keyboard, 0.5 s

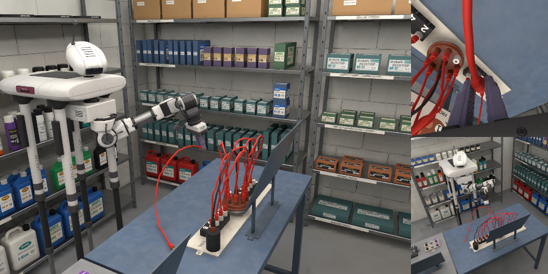R -21 532 1480, 25 96 10, -55 6 83, 15. Base. Camera 835, 0 31 95, 100 1 0

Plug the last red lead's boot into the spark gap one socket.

> d15 f48 w42 k10 q15 j10 x15
